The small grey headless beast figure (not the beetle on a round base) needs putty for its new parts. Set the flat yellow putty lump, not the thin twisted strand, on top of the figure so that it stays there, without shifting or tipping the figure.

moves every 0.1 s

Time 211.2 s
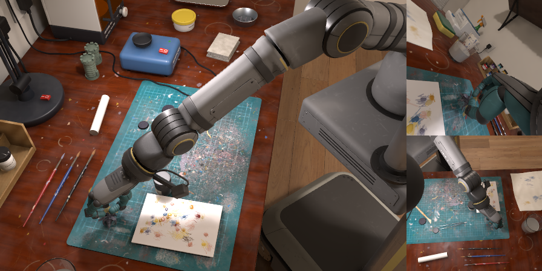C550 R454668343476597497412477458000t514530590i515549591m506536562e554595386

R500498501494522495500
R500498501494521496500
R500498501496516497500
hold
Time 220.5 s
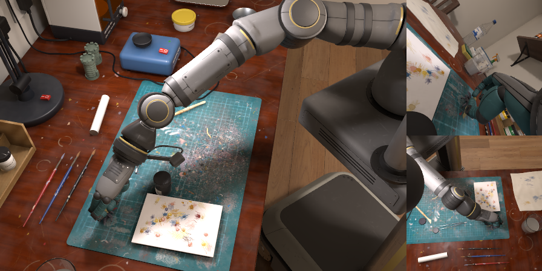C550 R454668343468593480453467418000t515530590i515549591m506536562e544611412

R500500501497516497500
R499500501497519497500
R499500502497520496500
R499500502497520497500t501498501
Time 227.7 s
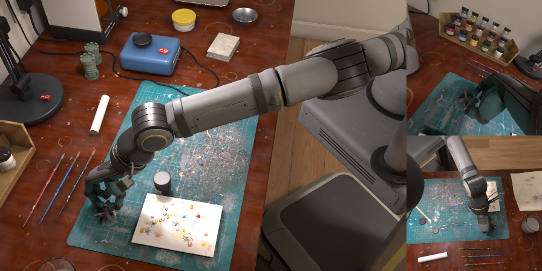C550 R454669347500593463409515538000t514530591i516548591m506536562e554609376

Ri499501501
R500500501
R500501501497499499500
R500501501495499498500i499501501
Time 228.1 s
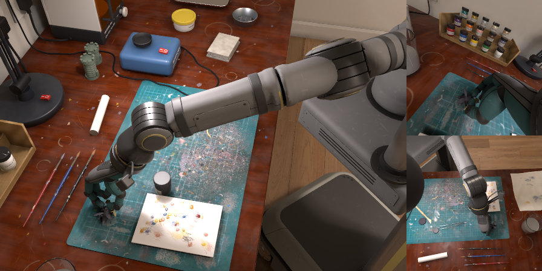C550 R454669347500593463409515537000t514530590i515548592m506536562e554609376

R500501502493498498500i499502501
R500501502493498498500
R501501502494498498500
hold
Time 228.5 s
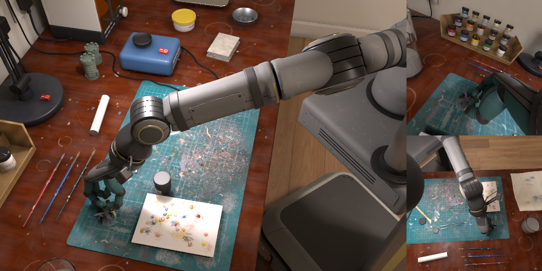C550 R454669347503590456408520534000t514530590i515548591m506536562e553609378

R501500501
hold
hold
Ri499502501
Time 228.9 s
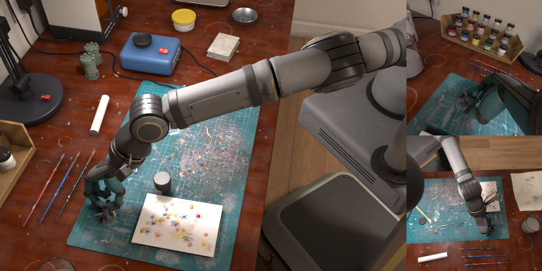C550 R454669347504589455408521533000t514530590i515549591m506536562e553608379

Rt502500500
Ri500501501
hold
Rt502500500
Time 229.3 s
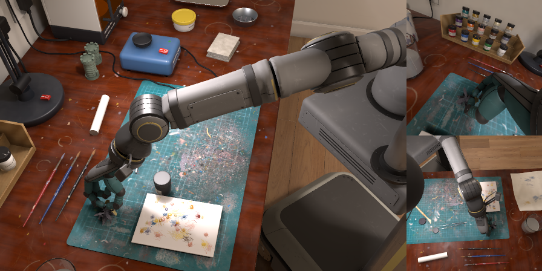C550 R454669347504589455408521533000t517530590i516549591m506536562e553608379

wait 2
Rt501499500
hold
Rt501500500
Rt501500500
Rt501500500
Rt501500500i500501500
Rt501500500
Rt501500500
R500500501
Rt501500500
hold
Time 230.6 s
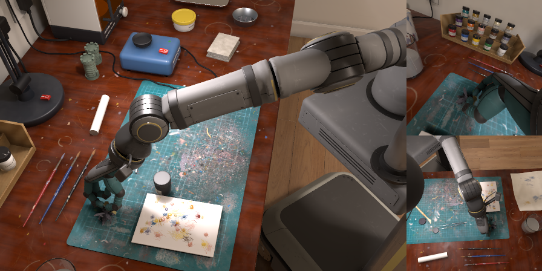C550 R454670347504589455408521533001t520529590i516549591m506536562e553609379

Rt501500500
hold
Rt501500500
hold
hold
Rt501500500
hold
hold
Rt501500500
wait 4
Rt501500500
hold
Rt501500500
Rt501500500
Rt501500500
Rt501500500
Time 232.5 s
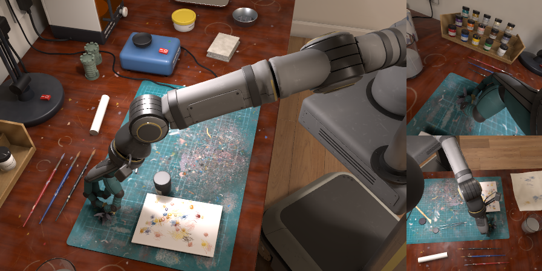C550 R454670347504589455408521533001t524529590i516549591m506536562e552609379

Rt501500500
Rt501500500
Rt501500500
Rt501500500
Rt501500500
Rt501500500
Rt501500500
Rt501500500
Rt501500500
Rt501500500
Rt501500500
Rt501500500
Rt501500500
hold
Rt501500500
hold
Rt501500500
hold
Rt501500500
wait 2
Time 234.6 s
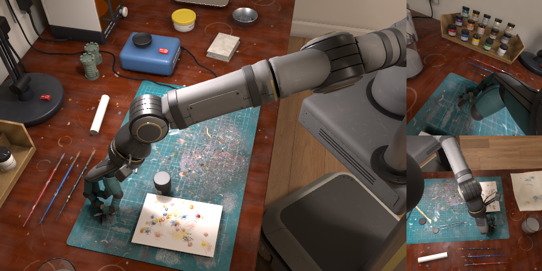C550 R454670347504589455408521533002t529528590i516549591m506536562e552609379

Rt501500500
hold
hold
Rt501500500
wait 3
Rt501500500
hold
hold
Rt501500499
hold
Rt501500499
Rt501500500
Rt502500500
hold
hold
Rt501500500
Rt501500500
hold
Rt501501500
hold
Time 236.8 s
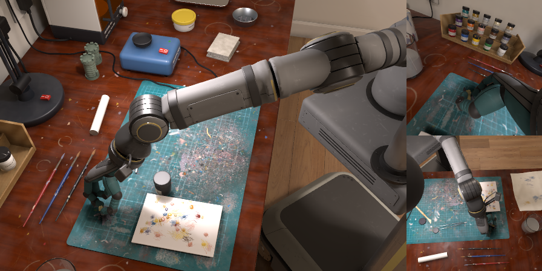C550 R454670347504589455408521533001t535529589i516549591m506536562e552609379

Rt501500499
hold
Rt501500499
Rt501500500
Rt502500500
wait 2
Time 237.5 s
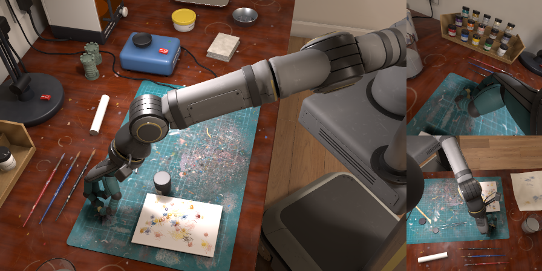C550 R454670347504589455408521533002t538528588i516549591m506536562e552609379

Rt501500500
hold
Rt501500499
hold
Rt501500499
Rt501500500
Rt502500500
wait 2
Rt501500499
hold
Rt501500499
Rt501500500
Rt502501500
hold
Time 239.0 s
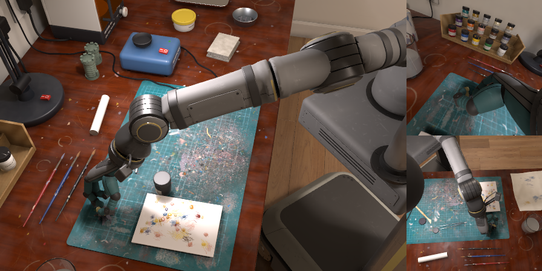C550 R454670347504589455408521533002t542529587i516549591m506536562e552609379

hold
Rt501500499
Rt501500499
hold
Rt501500500
Rt501500500
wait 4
R501498501
